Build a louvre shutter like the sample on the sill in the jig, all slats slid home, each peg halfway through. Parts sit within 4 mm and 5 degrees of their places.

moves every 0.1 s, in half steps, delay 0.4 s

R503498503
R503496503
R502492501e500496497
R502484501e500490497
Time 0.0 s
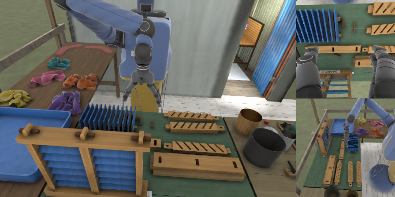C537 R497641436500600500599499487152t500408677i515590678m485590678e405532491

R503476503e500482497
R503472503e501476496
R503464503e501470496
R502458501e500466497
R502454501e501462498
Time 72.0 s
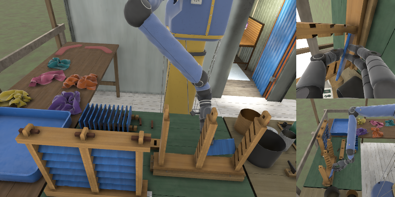C537 R582673396504561421504579561004t500485677i515514677m485509676e491540457

hold
hold
R502498489
R503486503
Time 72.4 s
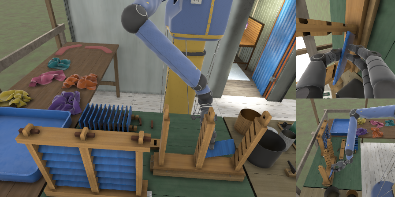C537 R583676393504562422504578562005t500485676i515515677m485510676e488548460

R504478517
R505470528
R507464538
R504470541i500481492m500483493
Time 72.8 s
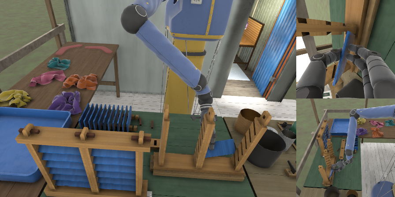C537 R583676393504562422504578562005t500486676i515516678m485511676e487548460

R504474538
R504478532498498499500t500518491
R503482527500496497500
R500484521500494494500
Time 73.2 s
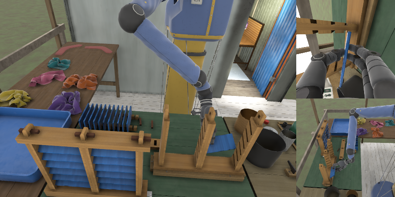C537 R583671398505561421503579561002t500488675i515514678m485512677e485547460

R500488513
hold
R503496503500498500500
hold
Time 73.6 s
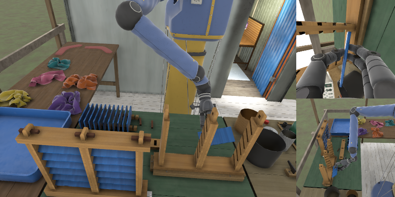C537 R583667405507560421504579561002t500488675i515514678m485511677e482544461

hold
Rt500518492m500482492
hold
hold
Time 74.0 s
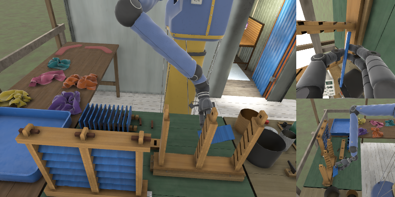C537 R583666406510560420503580560002t500488675i515514678m485511677e481540461

R505502497499504507500
R507504492497510513500
R509506489496512517500
R510506488494512519500
R509506489494512519500m500481491
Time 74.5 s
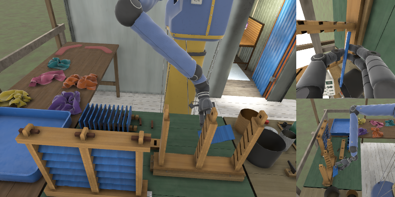C537 R583666406510560421503580560002t500488676i515514678m485511677e481540461

R508504491496512517500
hold
hold
hold
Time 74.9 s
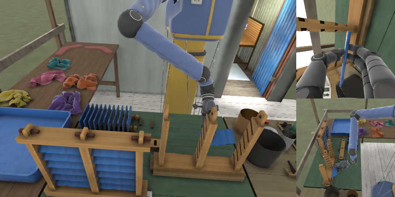C537 R584667403497558419499581558002t500488676i515514678m485511677e483556463

R503498503499500502500
R504500501
R504502495499500502500
R502506489
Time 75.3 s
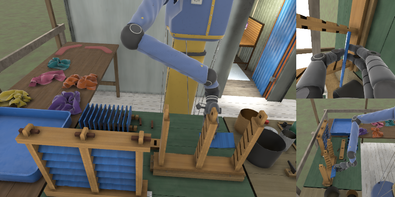C537 R584668401489556418495582557002t500488676i515514678m485511677e485569467

R500506487499500502500t500517492
R498504490
R498502493
R498502493
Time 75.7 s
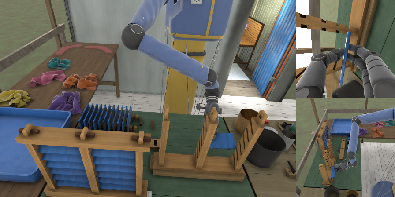C537 R584669401488556418495582557002t500488676i515514678m485511677e486569466

R500502494
R501504493
R506508487500504503500t500517493m500480490
R507510482500506506500
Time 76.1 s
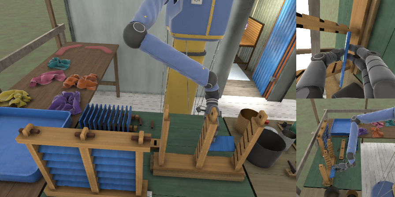C537 R584670398488555417494583556002t500488676i515514678m485511677e488566465

R506516478502506504500
R502516470500504503500
R501520469e534482482
R501518469
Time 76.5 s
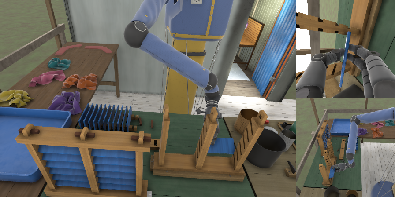C537 R584672395487555418494583556002t500488676i515514678m485511677e490567464

R501514474
R500508482
R501502493
hold
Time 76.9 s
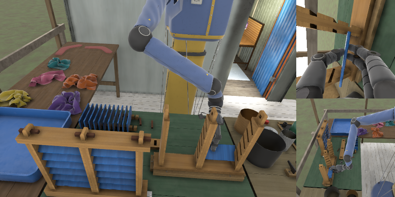C537 R584677389483555418494582557002t500487676i515514678m485511677e495569463

hold
R500498500
Rt500512495i500486494m500485493
Rt500504498i500495498m500495498
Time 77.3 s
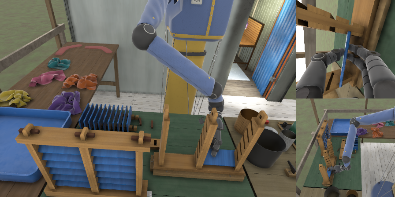C537 R584679385483555418494582557002t500488676i515514678m485511677e498567462

Rt500499500i500501500m500501500
Rt500498500i500502500m500502500
Rt500497500i500503500m500503500
Ri500503500
Rt500498500m500502500
hold
R502494507i500499500
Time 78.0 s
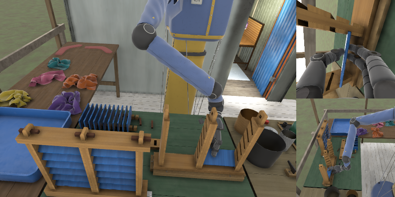C537 R584680385483555418494582557007t500485676i515516678m485513677e498567462

R503482524
R505470544
R506460558503498497500
R506458561508496494500t500499500
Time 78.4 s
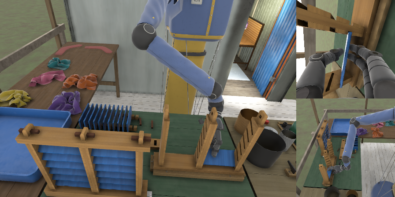C537 R584679385483555418494582557011t500483676i515518678m485515677e498567462

R504462551516490490500m500501500
R499472538523486486500
R484474534524490481500t500499501m500502501
R468482543525500480500e426484531
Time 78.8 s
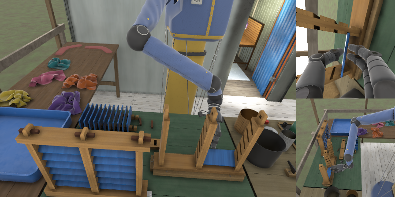C537 R584673394485557419494581558011t500483676i515517678m485515677e492569465

R448488548521516481500t500499500e437510536
R435494547515528486500i500501500
R431500546512534489500
R430500545511536491500e474528527
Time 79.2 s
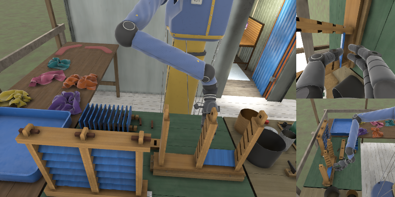C537 R582668403498570429499571570012t500482677i515517678m485517678e478567469

R427500545511536491500e477510520
R428500544511536491500e482472500
R427500542512536492500e484434481
R425498541512536492500e485408474
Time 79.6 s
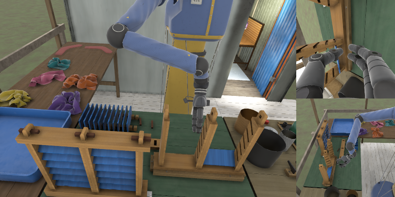C537 R567667413493578438521562576014t500481676i515518678m485517678e467572477

R425498544512536492500e484398476
R425496544512536492500e483402483
R425496544512536492500e478410492
R422498544512536492500e473418501
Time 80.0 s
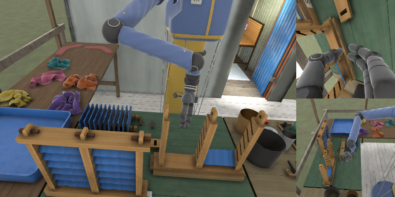C537 R551668423485583447544554572014t500481676i515518678m485517678e461566478

R422498544513536491500e466436515
R424498545513536491500e446462532
R425498544512536489500e441486547
R425500544512536489500
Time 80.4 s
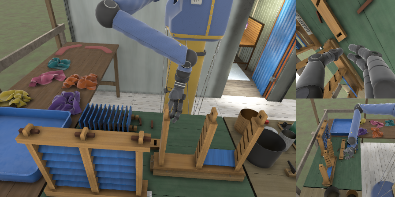C537 R534668432479588458565545561014t500481676i515518678m485517678e457546475

R425498544512536489500
R427498545511534491500
R427498545511534491500
R425500544511534491500e437490567
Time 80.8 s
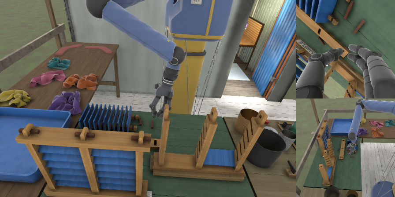C537 R517668441477593471582535545014t500481676i515518678m485517678e446537481

R425500544511534491500
R428500544511534491500
R431504541511532491500
R439512537508528491500
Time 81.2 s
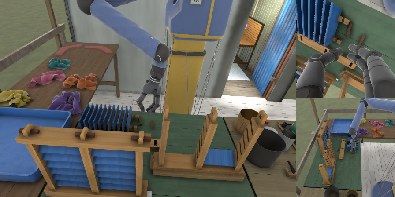C537 R500669451478596484594525524014t500481676i515518678m485517678e432536494

R458524527505520494500
R476532516505512497500e491510516
R492522506
hold
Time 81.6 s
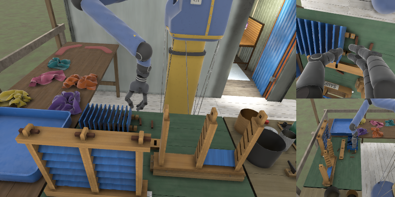C537 R485670460483599496599517502014t500481676i515518678m485517678e419535509

hold
hold
hold
hold
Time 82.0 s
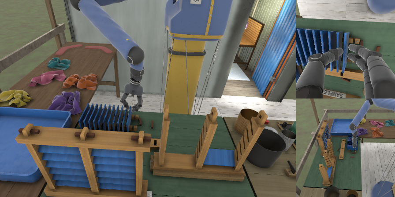C537 R479676462486599501599514495014t500481676i515518678m485517678e416536514

R503496500
hold
hold
hold
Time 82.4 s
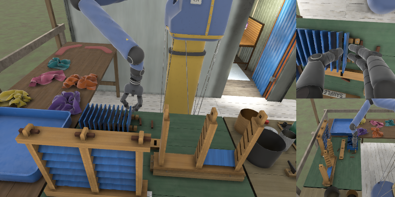C537 R479676463485599501599515495014t500481676i515518678m485517678e416536514

R502510501
R500524503498500499500
R500526503
R497522503
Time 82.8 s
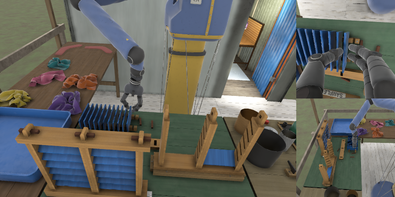C537 R480676462485599501599515495014t500481676i515518678m485517678e416536514

R499516502
R500512503
hold
Rt500498501
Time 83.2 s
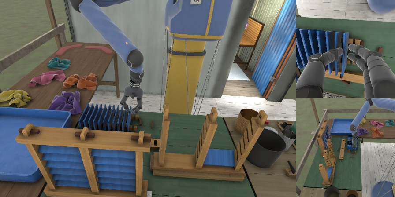C537 R479681462486599500599514495014t500481676i515518678m485517678e416538514

Rt500502501i500495500m500495500
Rt500503501
Rt500503501i500494500m500494500
R502498501t500504501i500494500m500494500
